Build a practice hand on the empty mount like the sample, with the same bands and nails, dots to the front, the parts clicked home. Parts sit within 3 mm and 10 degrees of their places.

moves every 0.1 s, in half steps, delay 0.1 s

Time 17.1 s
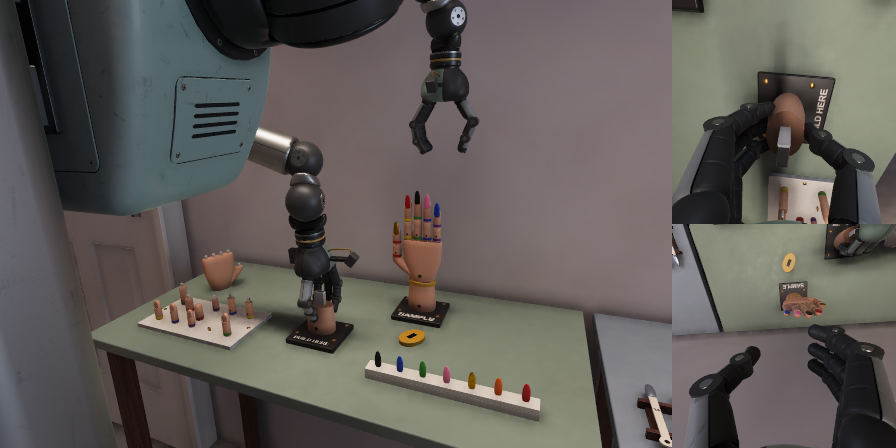C516 R555526469501600500409501542055t500463645i523536646m500536646r477536646e555438396 L489605451506600504457507410036t500529643i523482646m500476645r477484646e420503467

L499494496e504490501
L499492496
hold
hold
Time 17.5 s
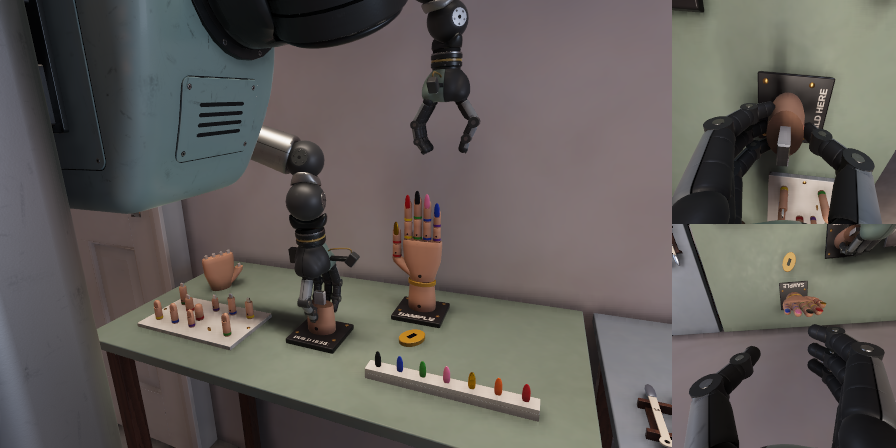C516 R555526470500600500409500542055t500463645i523536646m500536646r477536646e555438395 L489605451506600504457507410036t500529643i523481646m500476646r477484646e420502468

hold
L499494498t500472489i500516494m500515495r500514494
Lt500490498i500506499m500505499r500505499
Lt500501500i500499500m500499500r500499500
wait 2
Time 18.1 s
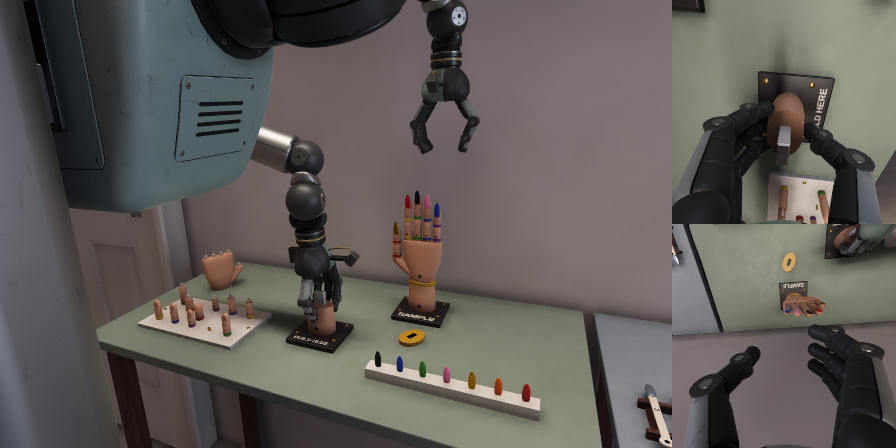C516 R555525470500600500409501542055t500463645i523536646m500536646r477536646e555438395 L489604451506600504457507410040t500531644i523480647m500474646r477482647e420502468

Lt500500499i500500499m500499500r500500499
Lt500502500i500497500m500497500r500498500
Lt500503500i500497500r500497500
hold
Lt500501500m500500499r500498500
Li500495500m500499500r500495500
Lt500500501i500493500r500492500
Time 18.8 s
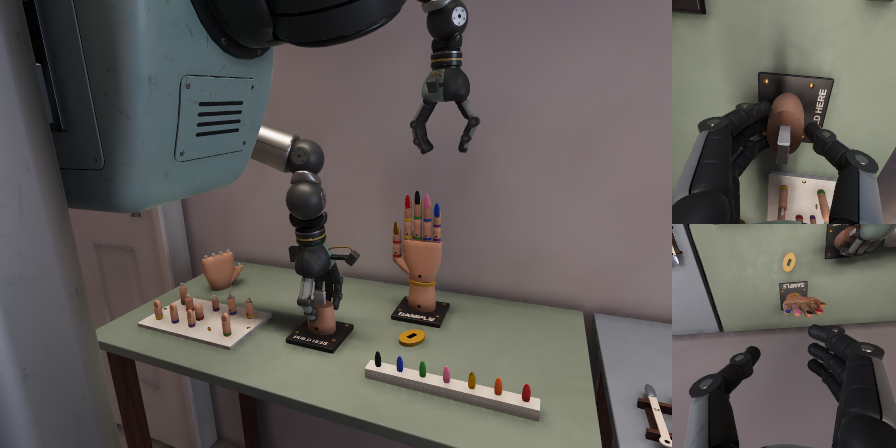C516 R555526469500600500409500542055t500463645i523536646m500536646r477536646e555438395 L489604451506600504457507410045t500534644i523476647m500471646r477479646e420502468

Lt500499501m500499501r500492500
Lt500498501i500497500
hold
R496498495 L498496499t500501500i500497500m500497500r500497500
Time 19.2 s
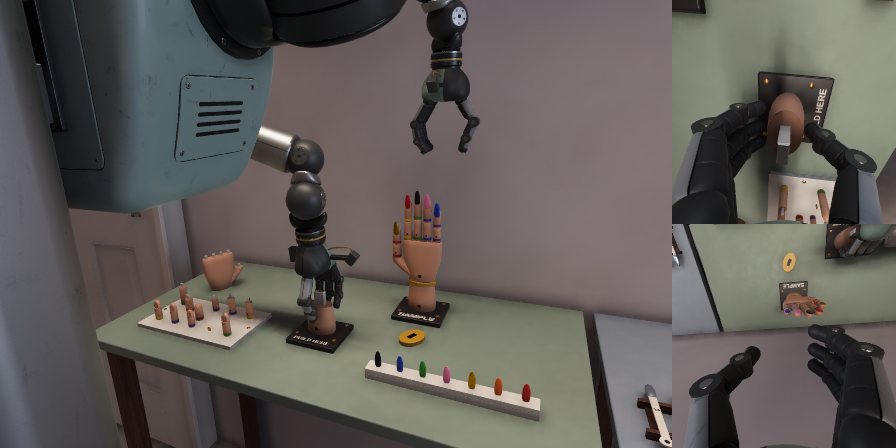C516 R555526470500600500409501542055t500463645i523536646m500536646r477536646e555438395 L489604451506600504457507410046t500533645i523470647m500470646r477471646e420502468

R485494481 L496476501t500505500i500494500m500494500r500494500
R471492462500504500500 L493450504500502500500t500507500i500493500m500493500r500493500
R457504441500510500500 L480428516500510500500
R447524428500516500500 L464416529500524500500
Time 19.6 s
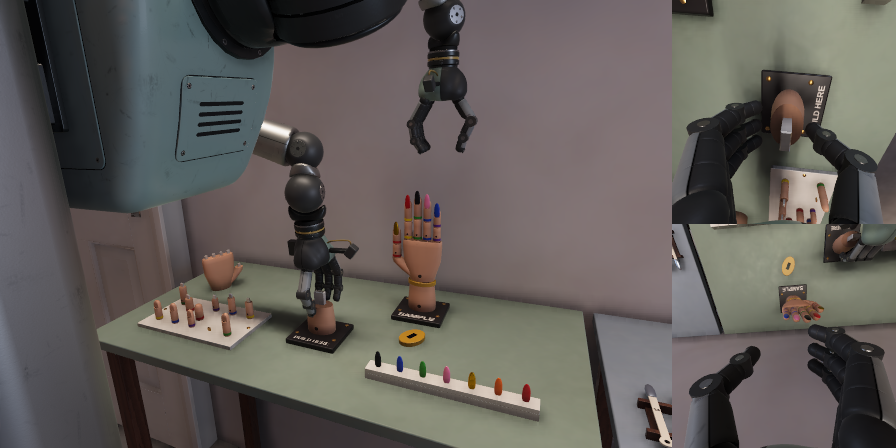C516 R552525466500600500410501543055t500463645i523536646m500536646r477536646e558437392 L488599451506600504456506410053t500536645i523466647m500465647r477466646e419499469

R448548431501520502500 L456430537498548501500
R455568444501522502500e531534483 L456452537499570502500t500498500i500502500m500502500r500502500e453448519
R465584456501522502500e522540496 L462470533501580502500t500496500r500502500e462454513
R473590464501522502500 L467478532500582500500t500484497i500508499m500508499r500508499e469462509
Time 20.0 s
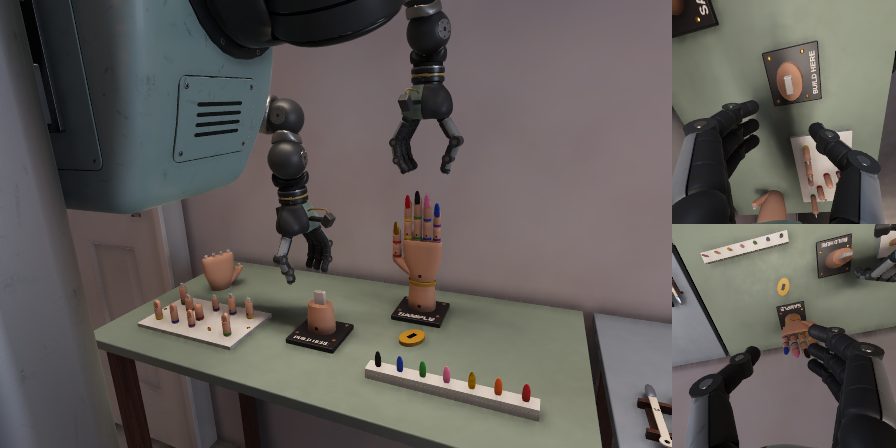C516 R541537451500600501418500557055t500463645i523536646m500536646r477536646e568443384 L479583460507600502423506436057t500538645i523464647m500464647r477464646e406485475

R479592470501522502500 L467486530499580502500t500498500i500502500m500502500r500502500
R482596474501522502500 L464486529501582502500t500490498i500506499m500506499r500506499
R483598478501522502500 L464488529500582500500t500505501i500498500m500499500r500498500
R486598481500522500500 L465490530500582500500
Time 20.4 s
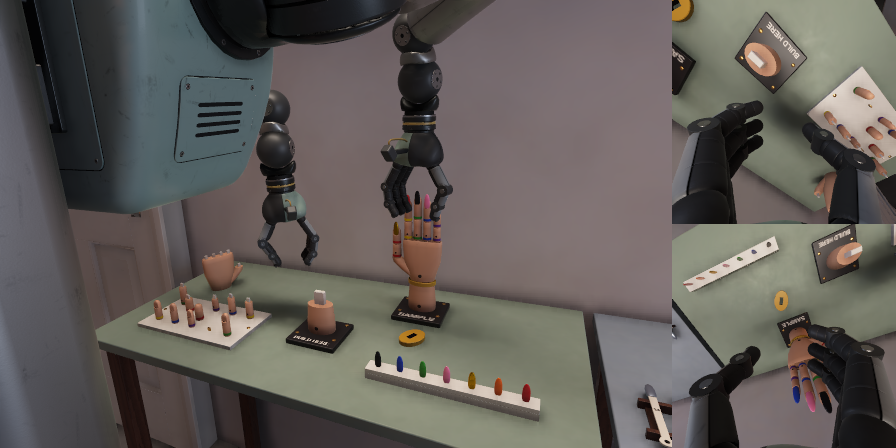C516 R537556445499600501427498569055t500463645i523536646m500536646r477536646e571453385 L473581466506600498401506485045t500530644i523468646m500468646r477468646e401480476

R489598484502520499500e499558519 L463494531500582500500m500497501r500497501e486472502
R493598489502516499500e495558520 L465494530501582502500r500499501
R493600491502510499500e493562521 L465494530501582502500
R495600491 L464496529500582500500
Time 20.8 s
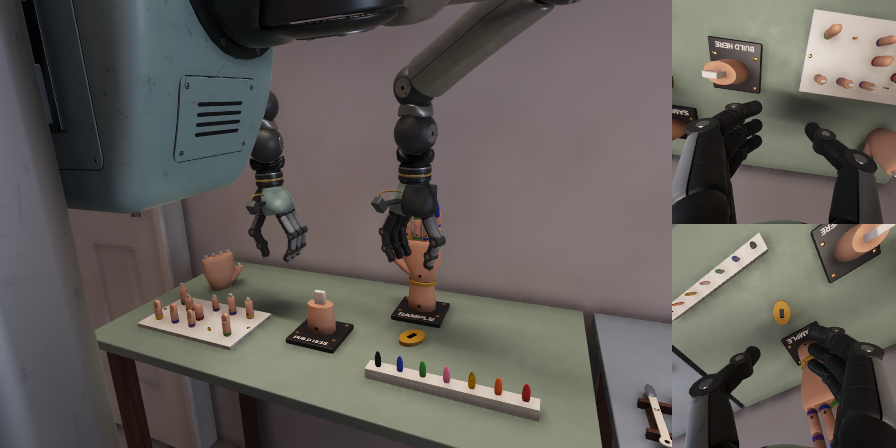C516 R534578443499600501439498579055t500463645i523536646m500536646r477536646e571466389 L465579473504600495411506546050t500534645i523467646m500467647r477466646e396474476

R496600493e491582513 L465498530500582500500
R496596495e491580507 L465500530502580499500
R499576496 L465500530502582499500
R499552496 L464498529500582500500
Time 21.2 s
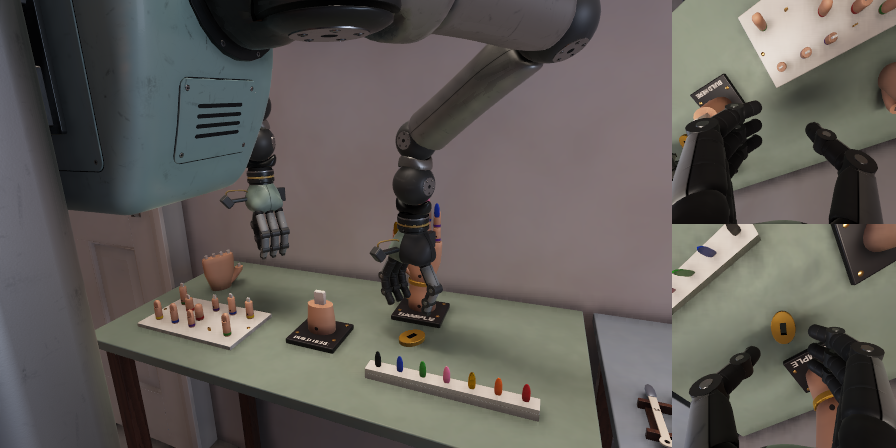C516 R534600441499600501440498580055t500463645i523536646m500536646r477536646e569482392 L458579480500600495454505589051t500535645i523466646m500466647r477466647e393469476

R497526497 L464500529500582500500e499476498
R499508498 L465502530502582499500e496488499
L464504529502582499500e487498499
R499498498 L464506527500582500500e484510500
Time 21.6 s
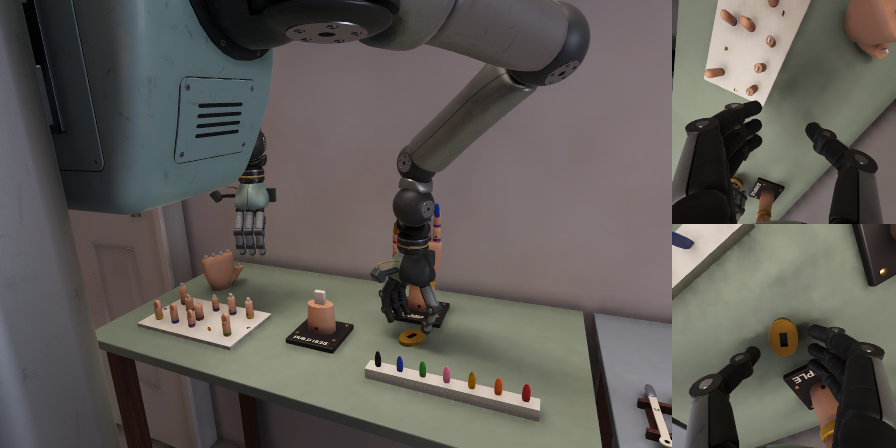C516 R534608441499600502440498580055t500463645i523536646m500536646r477536646e568487393 L450579487498600496515504599051t500535645i523466646m500466647r477467647e391465476

L467502530500582500500e484512500
L466504528500582500500e477514500
L464506529499582498500e481510499
L464506529499582498500e477512498
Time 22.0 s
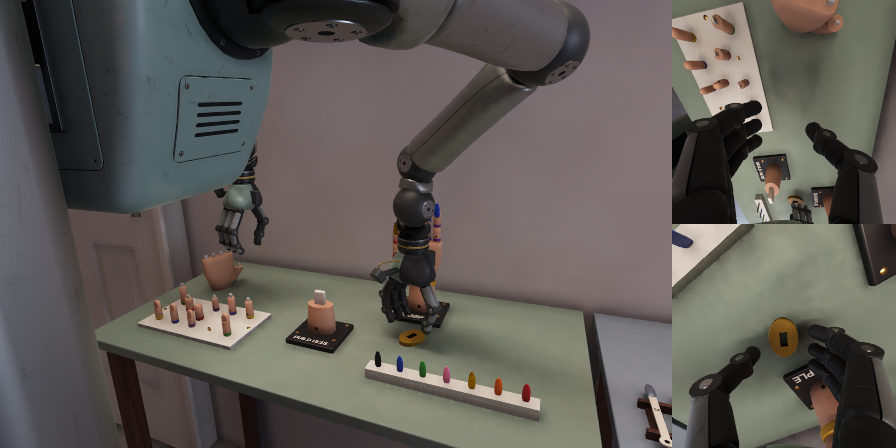C516 R534608441499600502440498580055t500463645i523536646m500536646r477536646e568487393 L442581495496600498575504566051t500535645i523466646m500466647r477467647e385467475

L466506528500582500500e481510499
L464506529500582500500e483512498
L465506530500582500500e483506498
L466508528500582500500e479516498
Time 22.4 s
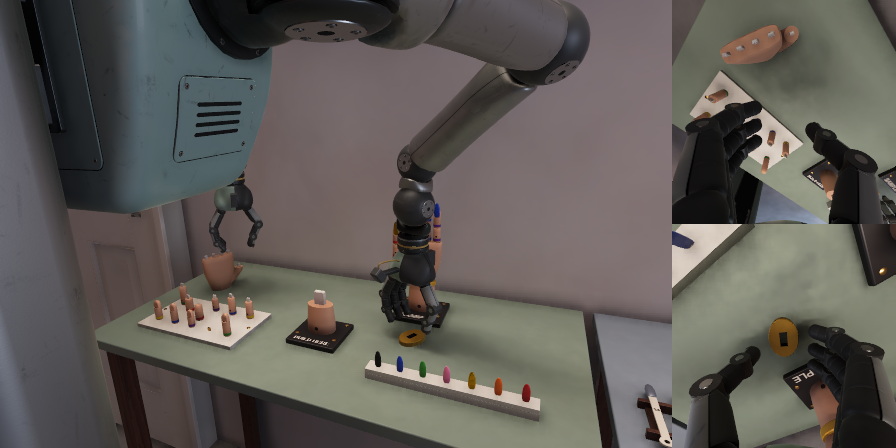C516 R534608441499600502440498580055t500463645i523536646m500536646r477536646e568487393 L434583502496600500599504510051t500535645i523466646m500466647r477467647e380469475

L466506528499582498500
L464510529499582498500e481512497
L458510536500582500500e485512498
L452514538500576500500e491504498
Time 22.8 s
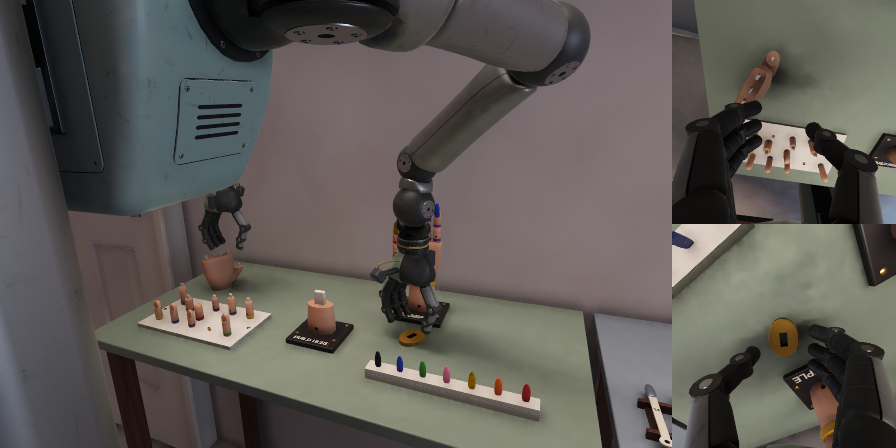C516 R534608441499600502440498580055t500463645i523536646m500536646r477536646e568487393 L428584508498600502590503457051t500535645i523466646m500466647r477467647e376471474

L452514538500556500500
L462510533500532500500
L476506519
hold
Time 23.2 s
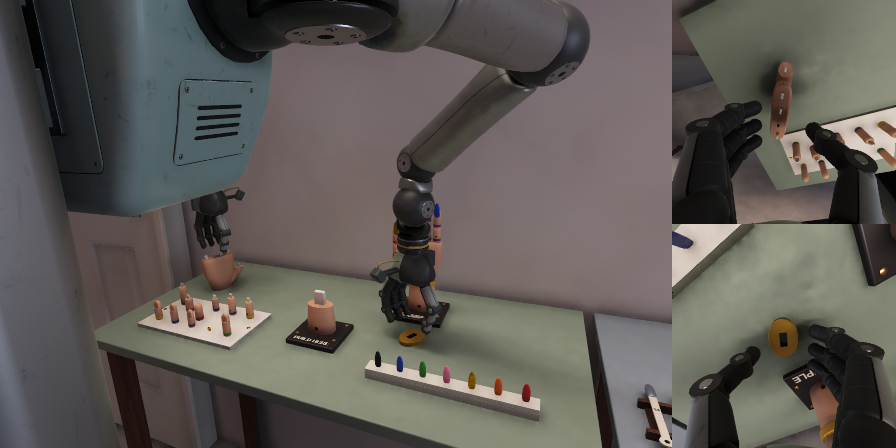C516 R533608441499600502440498580055t500463645i523536646m500536646r477536646e568487393 L418588517499600502565503424051t500535645i523466646m500466647r477467647e374472474

hold
hold
hold
hold
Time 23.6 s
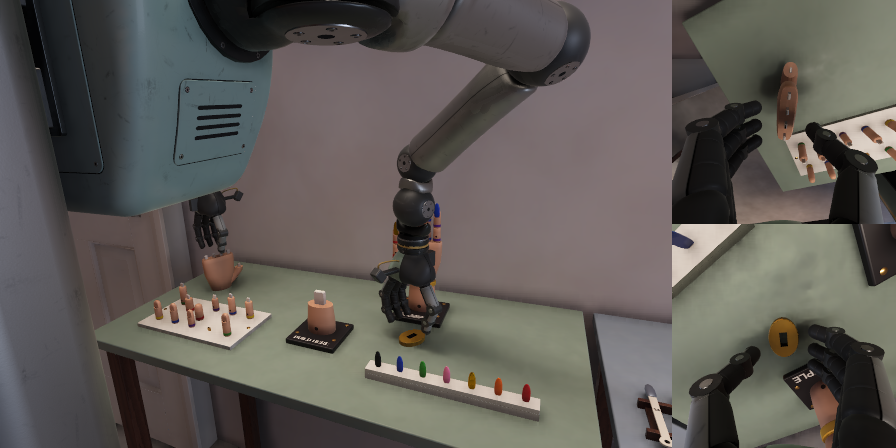C516 R533608441499600502440498580055t500463645i523536646m500536646r477536646e568487393 L417588518499600502564503423051t500535645i523466646m500466647r477467647e374472474

L503498497
R502498499
L501498496
hold
hold
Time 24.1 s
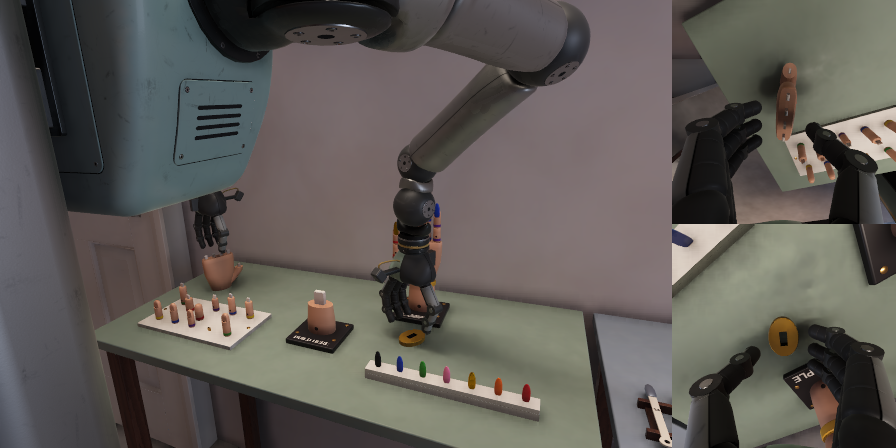C516 R534608441499600502440498580055t500463645i523536646m500536646r477536646e568487393 L417588518499600502564503423051t500535645i523466646m500466647r477467647e374472474

hold
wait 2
R499508496
R499518496
R498526499
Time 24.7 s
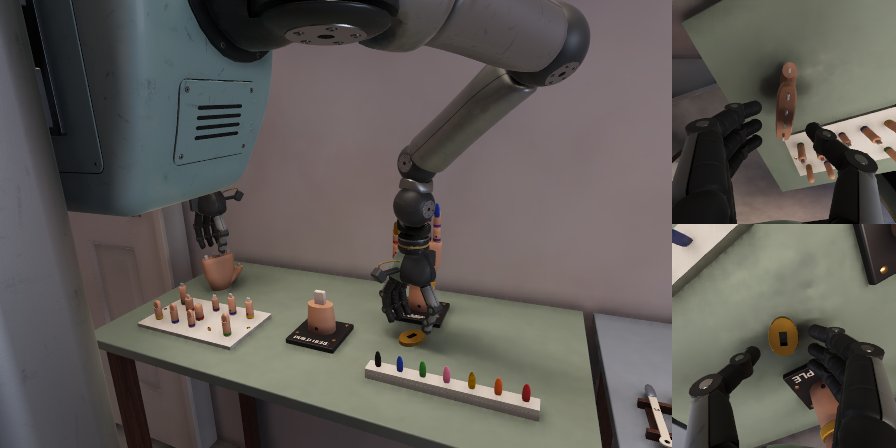C516 R534609441499600502440498580055t500463645i523536646m500536646r477536646e567489393 L417588518499600502564503423051t500535645i523466646m500466647r477467647e374472474

R499532498t500502500i500498500m500498500r500498500
R499530496t500505500i500495500m500495500r500495500
R499520498t500505500
R499508498t500505500i500495500m500495500r500495500
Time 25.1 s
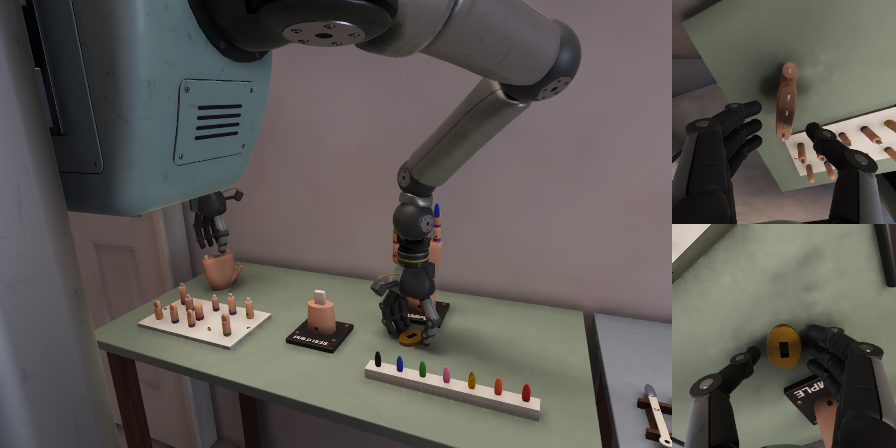C516 R533615441499600502440498580052t500464645i523534646m500534646r477534646e566492394 L417588518499600502564503423051t500535645i523466646m500466647r477467647e374472474

Rt500505500i500495500m500495500r500495500
R499504498t500505500i500495500m500495500r500495500
Rt500505500i500495500m500495500r500495500
Rt500505500i500495500m500495500r500495500
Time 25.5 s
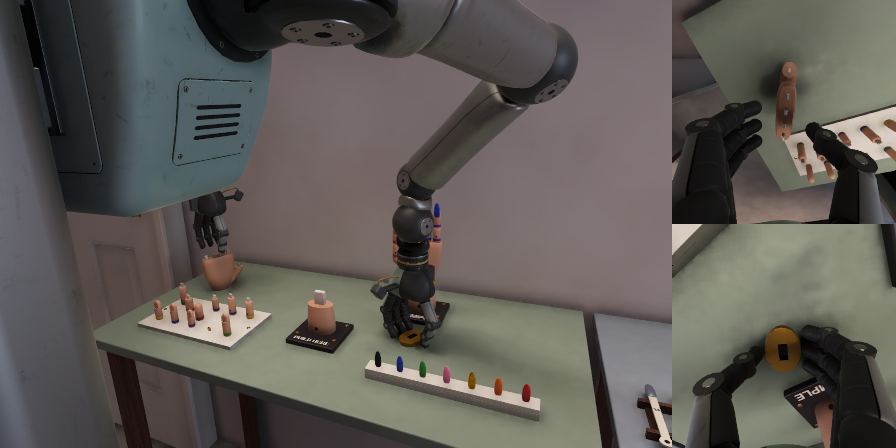C516 R533616441499600501440499580043t500467645i523527646m500528647r477527646e565493394 L417588518499600502564503423051t500535645i523466646m500466647r477467647e374472474

Rt500501500i500495500m500500501r500495500
Ri500495500m500501500r500495500
Ri500495500r500495500
Ri500495500r500495500
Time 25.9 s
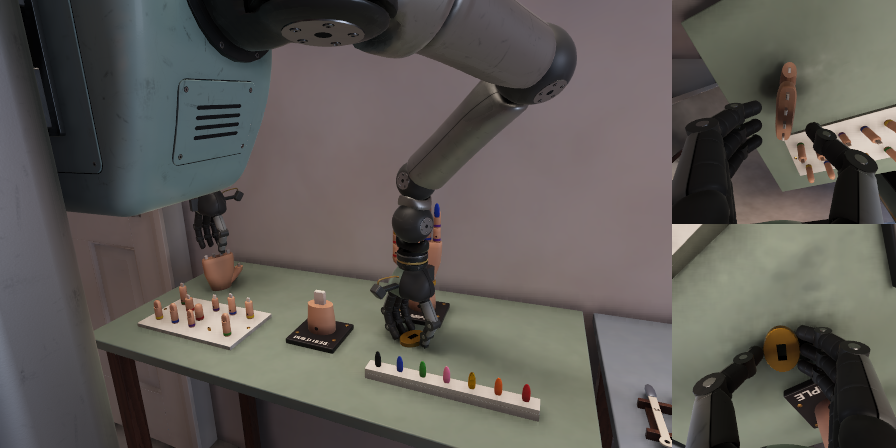C516 R533616441499600501440499580043t500466645i523522646m500527647r477522646e565493395 L417588518499600502564503423051t500535645i523466646m500466647r477467647e374472474

Rt500501500i500495500r500499500
Ri500495500r500501500
Rt500504499i500499499m500498499r500498499
Rt500511498i500497499m500495499r500494499
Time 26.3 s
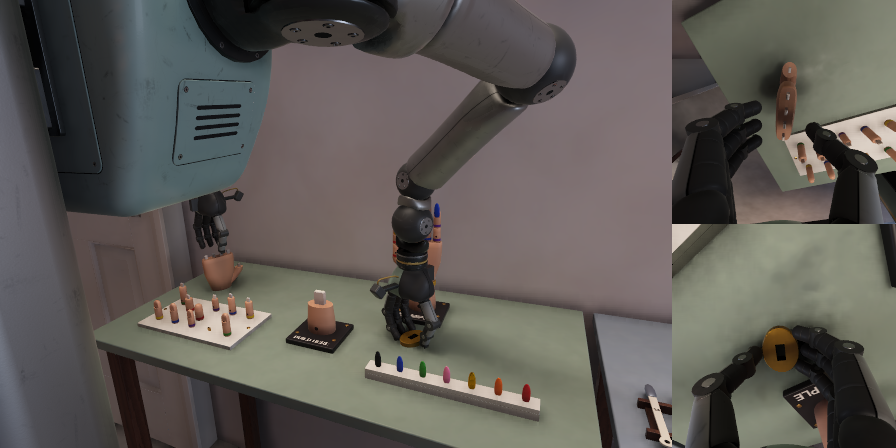C516 R533616441499600501440499580044t500466645i523518647m500527647r477520647e565493395 L417588518499600502564503423051t500535645i523466646m500466647r477467647e374472474

Rt500517496i500494498m500492498r500491498
Rt500518496i500493498m500492499
Rt500518496i500492498
Rr500492498
Ri500492497m500493498r500492497
R499500498
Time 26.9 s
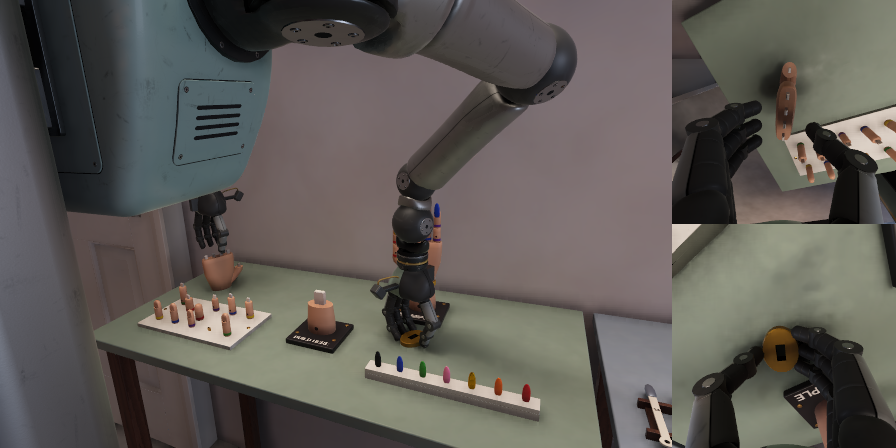C516 R533616441499600501440498580039t500468645i523517646m500524646r477519647e565493394 L417588518499600502564503423051t500535645i523466646m500466647r477467647e374472474

R498488499
R492472500502498501500e502480501
R478458502501484502500
R466450503501466502500
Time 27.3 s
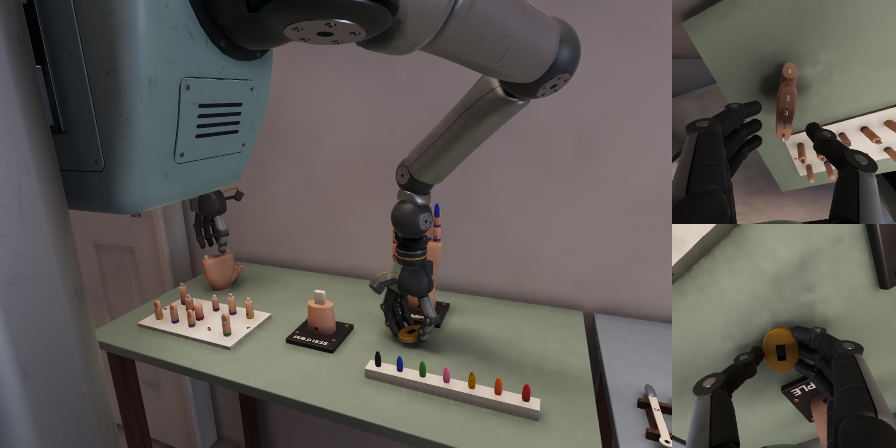C516 R532612442499600502438497578039t500468645i523518646m500525646r477519646e566491394 L417588518499600502564503423051t500535645i523466646m500466647r477467647e374472474

R458450505500446500500e492476515
R458454505499430498500e486480518
R454458506500422500500e478472527
R453460509500422500500e472464533
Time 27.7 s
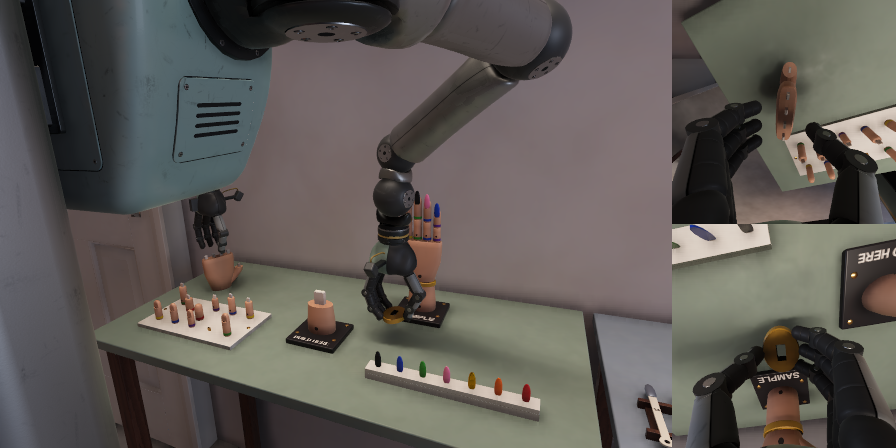C516 R523602443498600502410498544039t500468645i523518646m500525646r477519646e564485397 L417588518499600502564503423051t500535645i523466646m500466647r477467647e374472474

R452462507500422500500e466466536
R452462507500424500500e465464537
R450462508500422500500e460462534
R448466508500422500500e454464536
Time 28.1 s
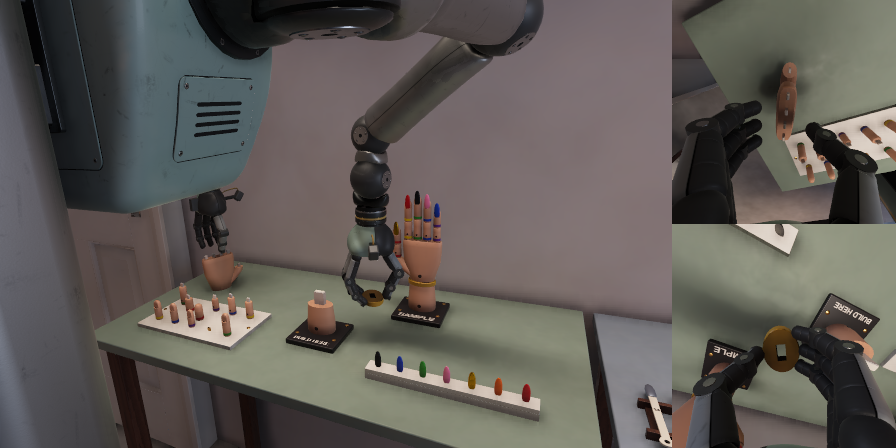C516 R512594445498600500401498487039t500468645i523518646m500525646r477519646e558476404 L417588518499600502564503423051t500535645i523466646m500466647r477467647e374472474

R448466508500422500500
R448468508500422500500
R446470507500422500500
R446472509502426499500
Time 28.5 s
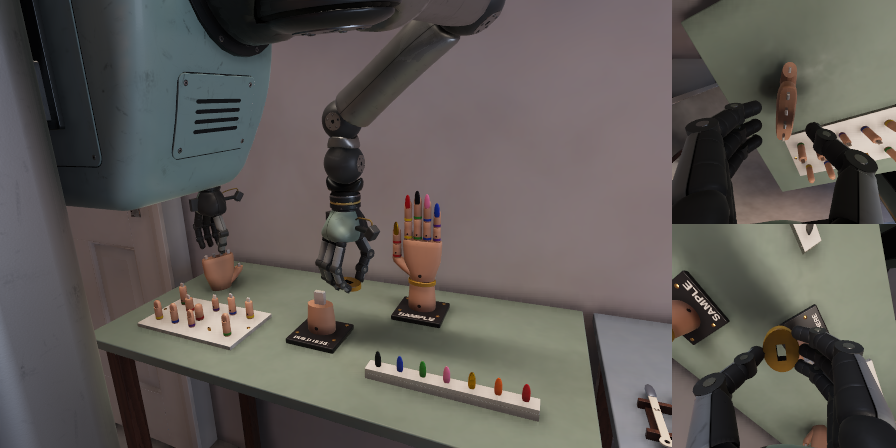C516 R501587448498600499426498433039t500468645i523518646m500525646r477519646e549468411 L417588518499600502564503423051t500535645i523466646m500466647r477467647e374472474

R442480508502442499500
R444490507500462500500
R462506504500482500500
R484522500
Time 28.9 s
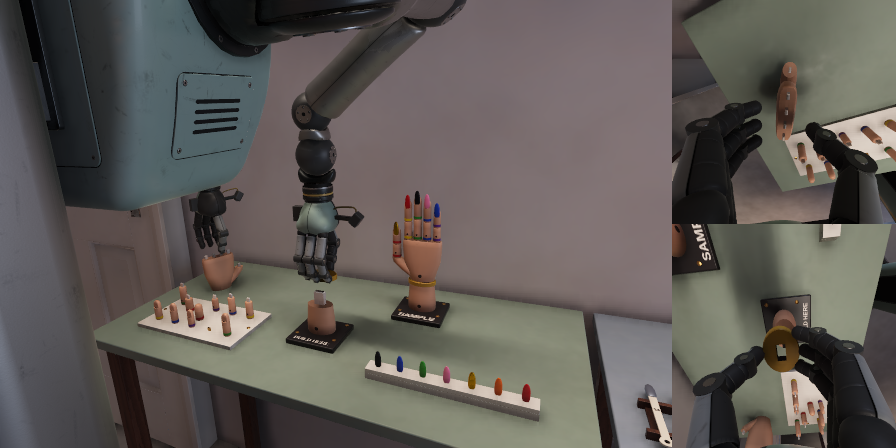C516 R488584450500600499457499410039t500468645i523518646m500525646r477519646e536465418 L417588518499600502564503423051t500535645i523466646m500466647r477467647e374472474

R498518499501500502500e489510505
Re496498501
hold
hold
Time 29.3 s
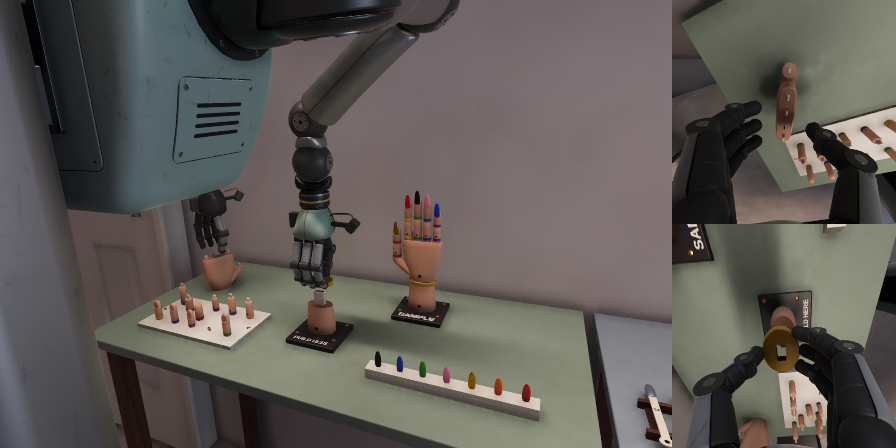C516 R488587450499600499458498409039t500468645i523518646m500525646r477519646e535466418 L417588518499600502564503423051t500535645i523466646m500466647r477467647e374472474

hold
hold
hold
hold
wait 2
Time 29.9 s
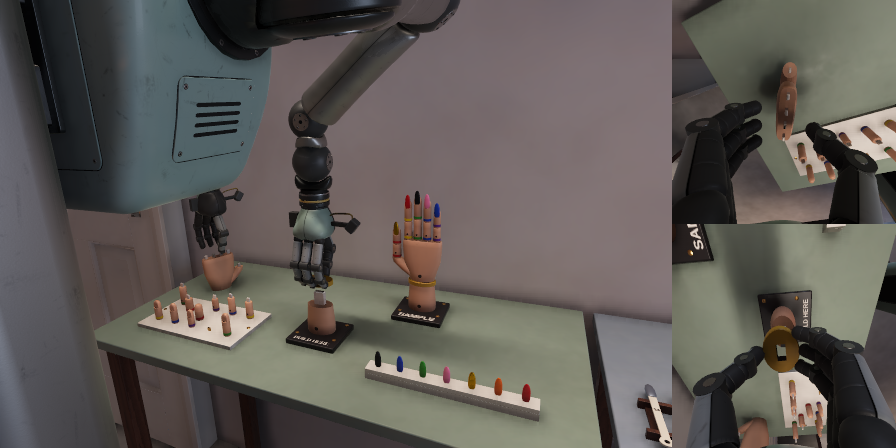C516 R487587450499600499457498410039t500468645i523518646m500525646r477519646e535466418 L417588518499600502564503423051t500535645i523466646m500466647r477467647e374472474

R503498495
hold
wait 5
R501504496t500525492i500488496m500487496r500486495
R500508494t500533487i500483493m500483494r500482493
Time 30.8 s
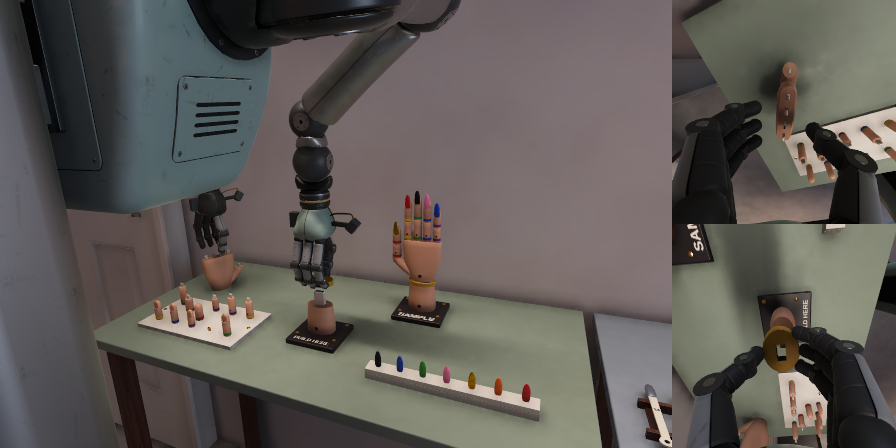C516 R488587450499600499457498410039t500468645i523518646m500525646r477519646e536466418 L417588518499600502564503423051t500535645i523466646m500466647r477467647e374472474

R500514494500502500500m500482494
R501518496t500533487i500483493r500481493
R501520498
R501520498
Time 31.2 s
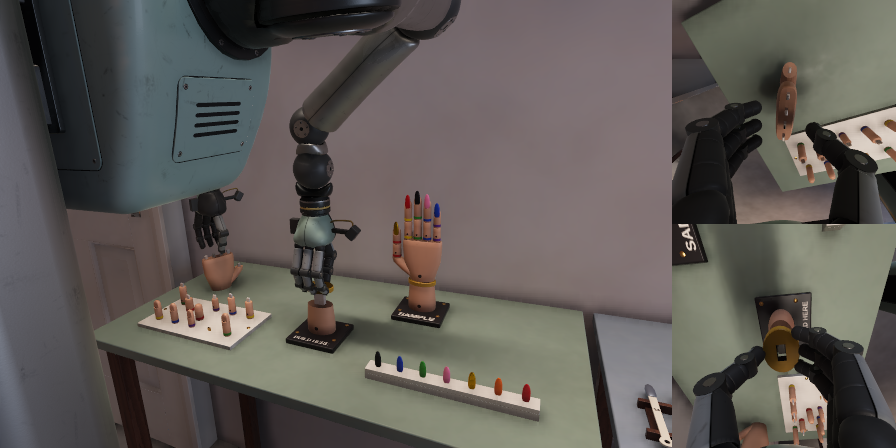C516 R488591450499600499456498410038t500469644i523517646m500524646r477519646e535468418 L417588518499600502564503423051t500535645i523466646m500466647r477467647e374472474

R499516496
R501514496
hold
hold
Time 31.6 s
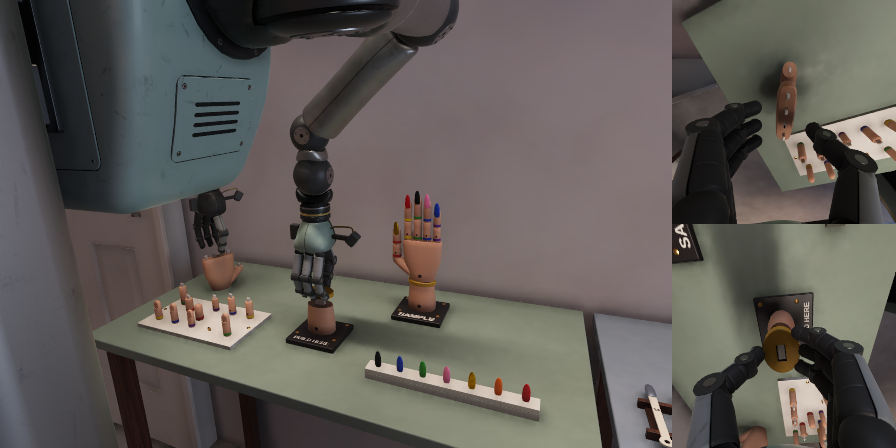C516 R488593450499600499457499410037t500469644i523517646m500524646r477519646e535471419 L417588518499600502564503423051t500535645i523466646m500466647r477467647e374472474

hold
R501510498t500537484i500481492m500479492r500479491
R501518498t500538483i500480492r500478491
R501528496
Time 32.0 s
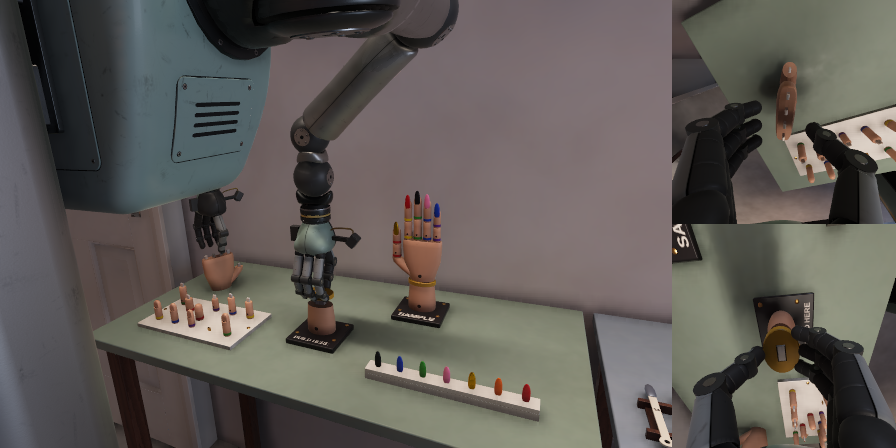C516 R488595450499600499457498410037t500469644i523517646m500524646r477518646e535472419 L417588518499600502564503423051t500535645i523466646m500466647r477467647e374472474

R501532496e497534503
R501530498e502540499
R501524496e505536496
Rt500538483m500480494r500479492
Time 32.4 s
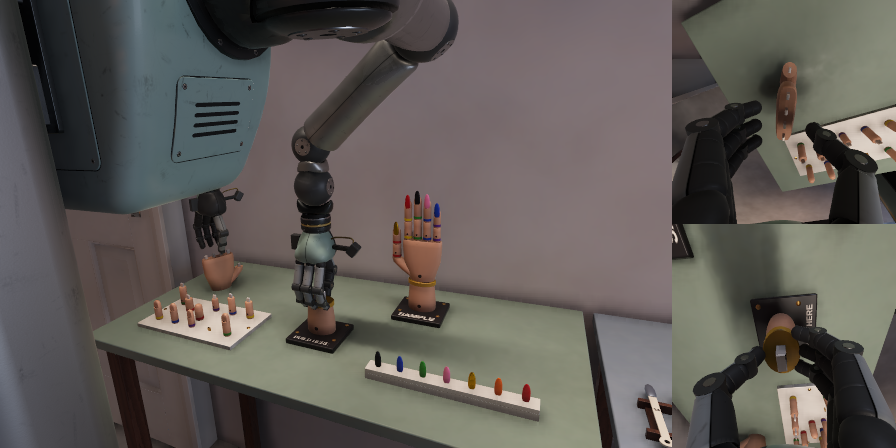C516 R487598450499600499457499410037t500469644i523517646m500524645r477518646e536477419 L417588518499600502564503423051t500535645i523466646m500466647r477467647e374472474

hold
hold
hold
R503510495
R503504495
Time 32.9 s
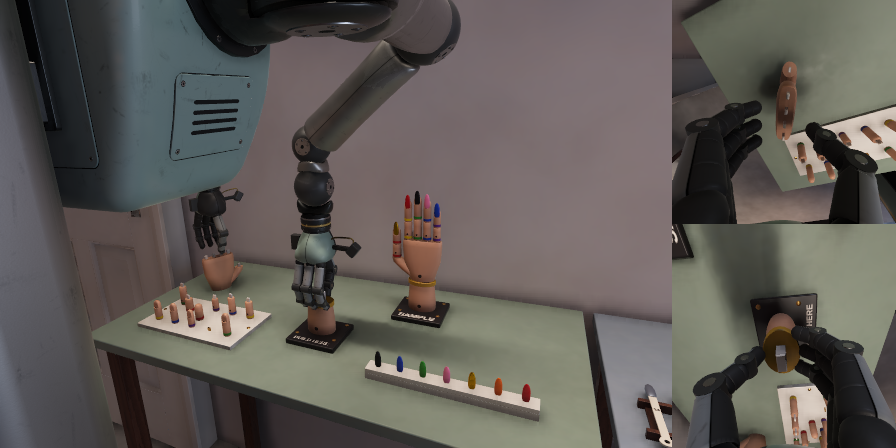C516 R487598450499600499457499410037t500469644i523517646m500524646r477519646e536477418 L417588518499600502564503423051t500535645i523466646m500466647r477467647e374472474

R501500496
R501496496
R501496496
R501496496
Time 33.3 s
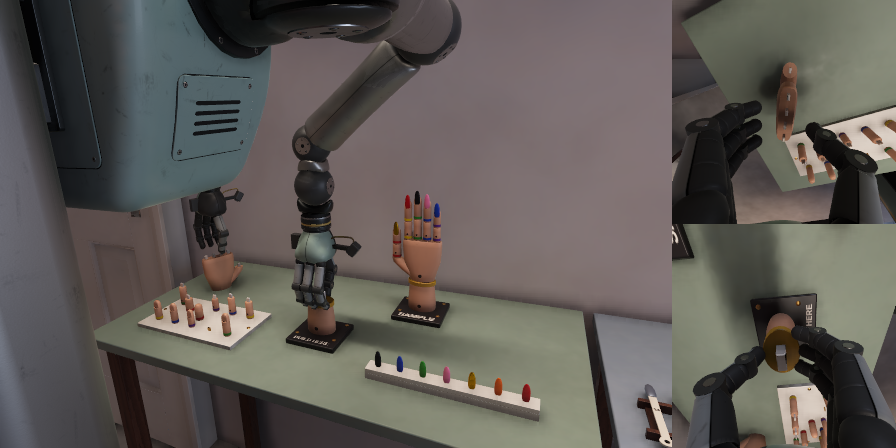C516 R488598450499600499457498410037t500470644i523517646m500524646r477519646e536477418 L417588518499600502564503423051t500535645i523466646m500466647r477467647e374472474

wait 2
Rt500532489i500491497m500483495r500490497
Rt500517498i500509504m500498502r500505503
Rt500491506i500547503m500523505r500542504
Rt500462503i500572490m500542501r500567492
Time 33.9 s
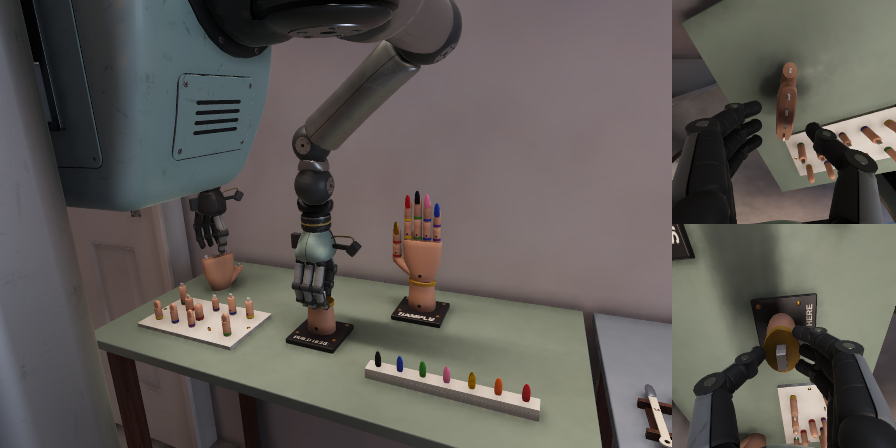C516 R488598450499600499456498410038t500470645i523520647m500526647r477521647e536477418 L417588518499600502564503423051t500535645i523466646m500466647r477467647e374471474

Rt500455499i500562485m500539498r500570480
Rt500467496m500525496
Rt500481496i500514492m500513497
Rt500491497i500512490m500507498r500507494
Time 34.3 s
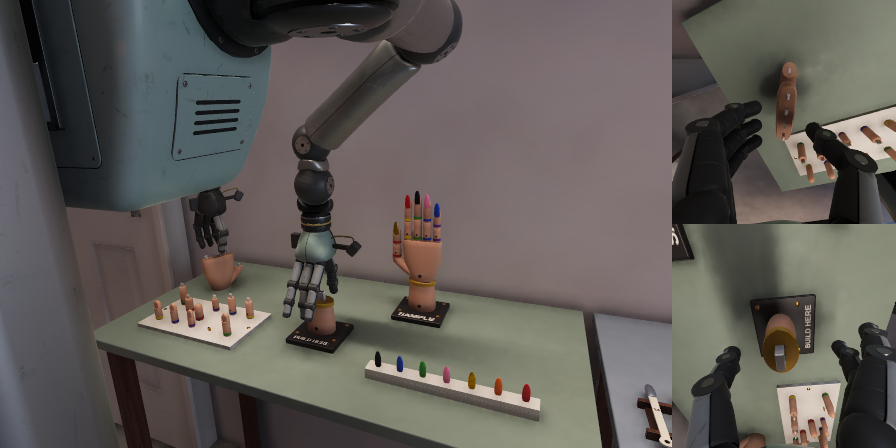C516 R488598449499600499457498410116t500433648i523590639m500567648r477595636e536477418 L417588518499600502564503423051t500535645i523466646m500466647r477467647e374472474

Rr500504497
Ri500504496 L501502498
Ri500504496 L501512498500502500500
Ri500506494 L501526498
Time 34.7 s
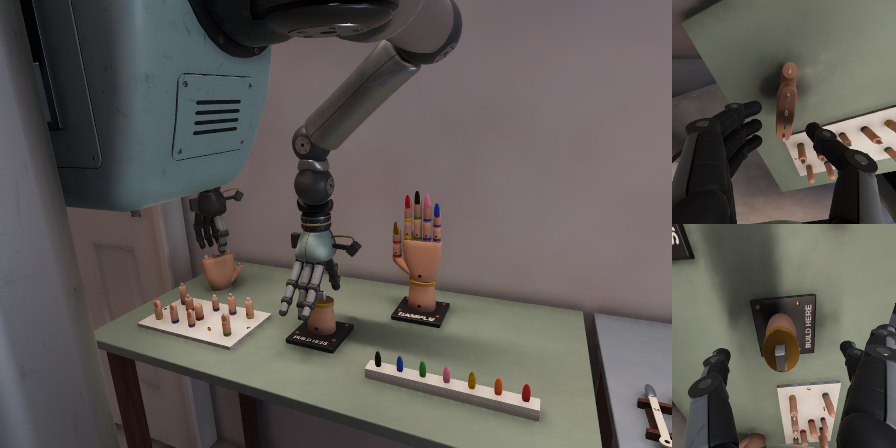C516 R488598449499600499457498410126t500426645i523598633m500574647r477602630e536477418 L417589518499600502564503423051t500535645i523466646m500466647r477467647e374472474

Ri500507494 L501540498
L501548498
Ri500504496 L501548496
Ri500501499 L501542496t500497500i500503500m500504500r500504500
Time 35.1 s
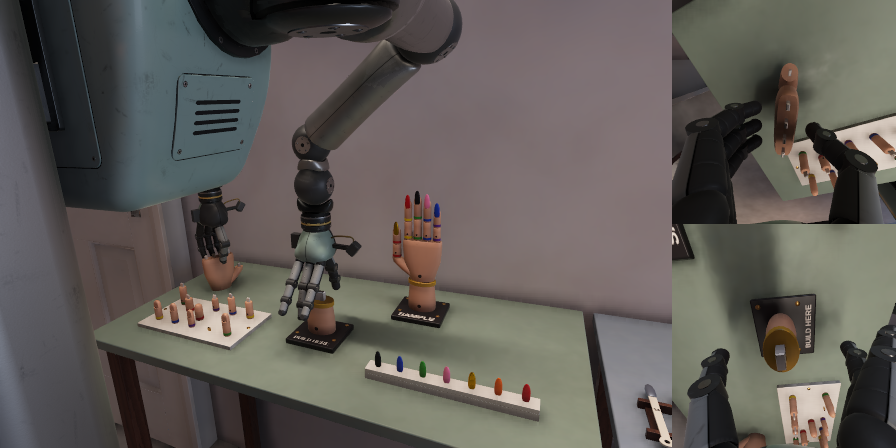C516 R488598449499600499457498410126t500425645i523602630m500574646r477603629e536477418 L417597518499600502563502423051t500535645i523466646m500466647r477467647e377477474

L501530498t500495500i500505500m500505500r500505500
L501518498m500505500r500505500
Lt500495500i500504500m500505500r500505500
Lt500495500i500504500m500506500r500505500
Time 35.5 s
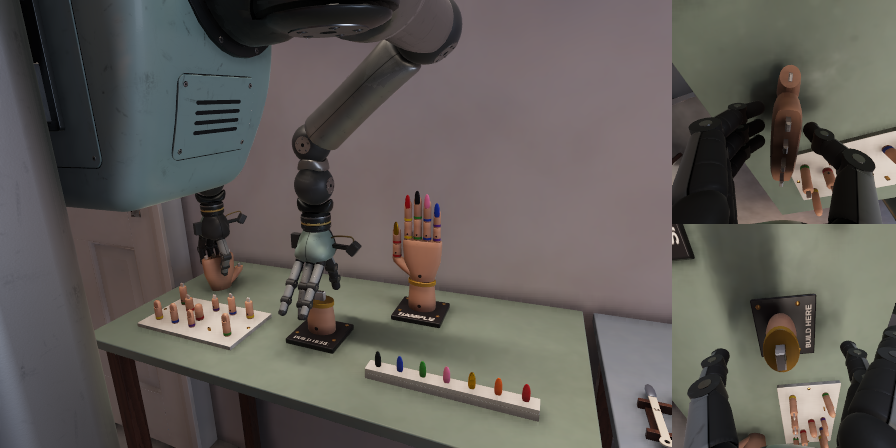C516 R488598449499600499457498410126t500425645i523603629m500574646r477603629e536477418 L417605518499600502563502423044t500531645i523470646m500470647r477471647e380482475

Lt500495500i500504500m500506500r500505500
Lt500495500i500504500m500506500r500505500
Lt500495500i500504500m500506500r500505500
Lt500496500i500504500m500506500r500505500
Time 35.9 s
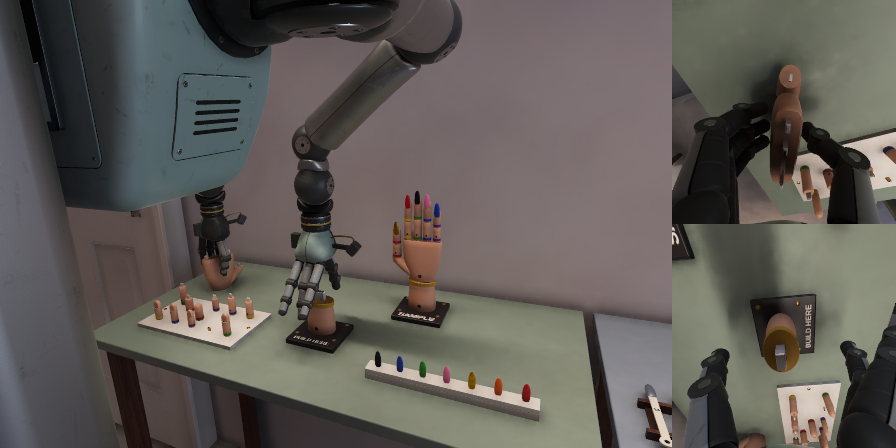C516 R488598449499600499457498410126t500425645i523603629m500574646r477603629e536477418 L418605518499600502563502423032t500526645i523475646m500477647r477476647e380482475

Lt500501500i500504500m500501500r500505500
Li500504500r500505500
Li500504500r500501500
Li500504501
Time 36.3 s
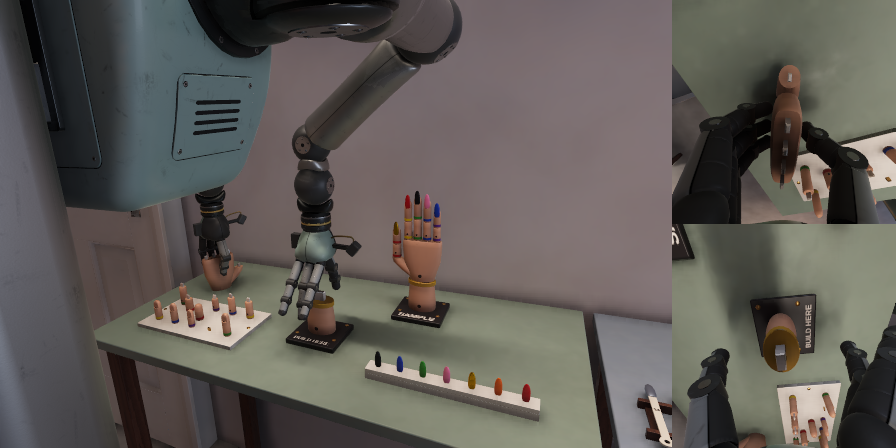C516 R488598449499600499457498410126t500425645i523603629m500574646r477603629e536477418 L417605518499600502563502423030t500526645i523480646m500479647r477482647e380482475

Li500504500
Lt500493498i500502499m500505498r500505498
R509498489 L504492493t500477492i500509496m500512496r500513496
R527500476 L509482487t500465483i500516493m500519493r500519492
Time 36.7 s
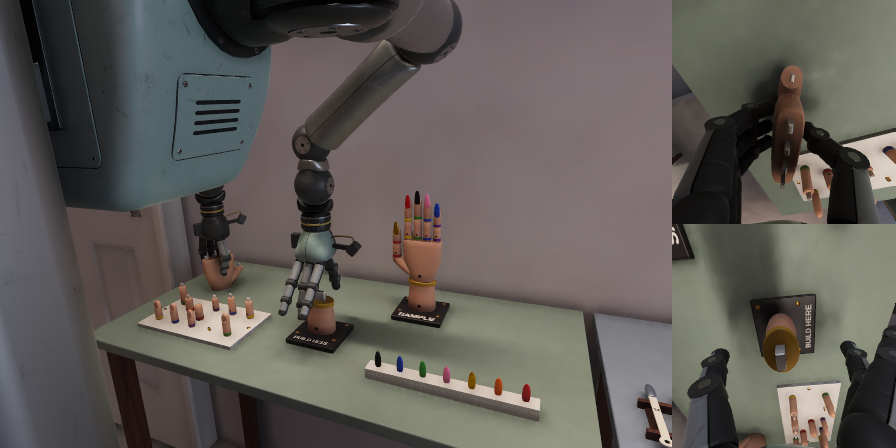C516 R488598449499600499457498410126t500425645i523603629m500574646r477603629e536477418 L417605518499600502563502423029t500526645i523482647m500480647r477482647e380482475

R548504458e555512472 L521470478502496499500t500463480i500519492m500520492r500521491
R568506440498500501500e579522455 L538466465501488502500i500520492m500521492r500522491
R582506428e590524442 L555462450501472502500
R586506427498500501500e588518434 L568460438500452500500t500465481
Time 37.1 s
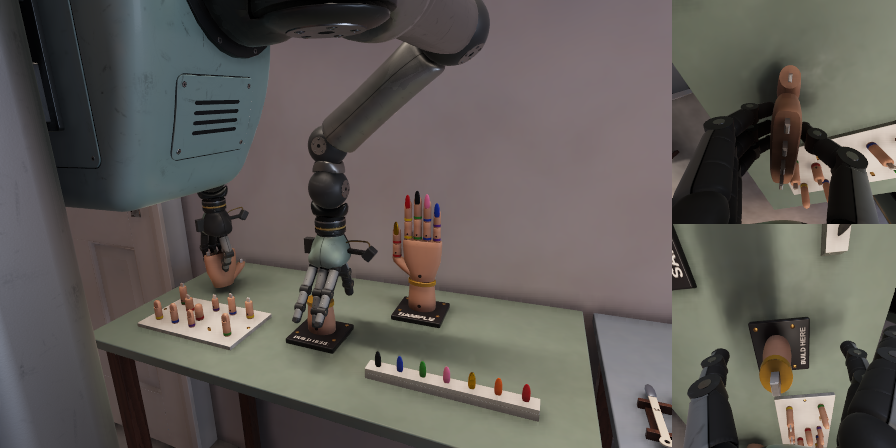C516 R497599441499600498457498410126t500425645i523603629m500574646r477603629e547479412 L422600514499600502566503425024t500523644i523482646m500481646r477483646e379479475

R584506427496500501500t500504500m500496500e577512433 L573460432500436500500
R580506428t500507500m500493500e576516423 L573464428500430500500
R580506428496500501500t500510500m500490500e572520416 L573464428500428500500
R580506428t500510500m500490500e565510413 L574464430500428500500
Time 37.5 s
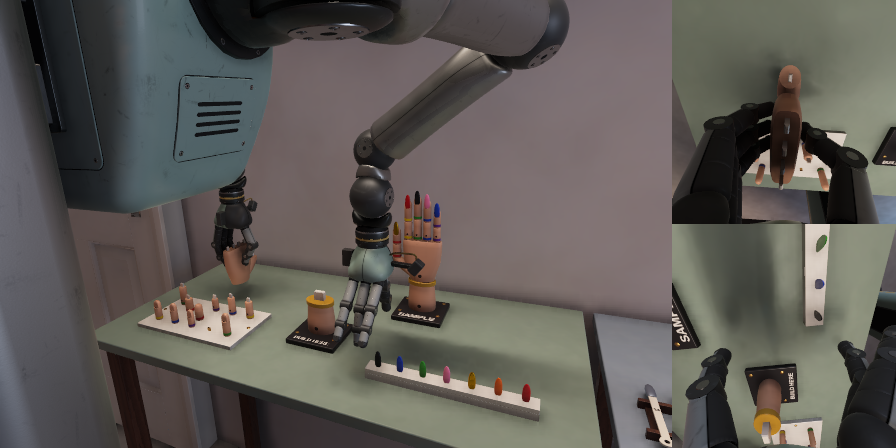C516 R517600424498600496457496410120t500430645i523603629m500568647r477603629e570483391 L439591497498600501594503467024t500523644i523482646m500481646r477483646e383478475

R582506428498500501500t500509500m500490500e559510407 L576466429500426500500
R582508428496498501500t500508500m500490500e552510405 L577468427500426500500
R580508428t500506500m500489500e543504407 L575468427500428500500
R580506430498500501500t500506499m500495500e538506398 L575468427499426498500e565496501
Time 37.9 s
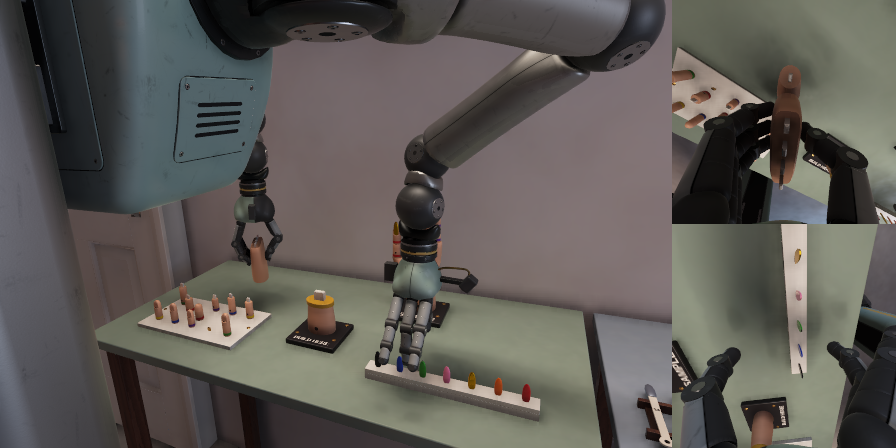C516 R533602410497600494457493410099t500440646i523603629m500557647r477603629e579485375 L454585484497600500599503515024t500523644i523482646m500482646r477483646e390479476

R570504439t500507499m500496500e527506410 L574470430499426498500e570484499
R555504450t500503500m500499500 L574470430500426500500e575476494
R533500468t500506501i500497502m500482499r500498502 L574470430500428500500e576480489
Rt500498500i500499500m500499500r500500499e503496489 L573472428499432498500e581476486
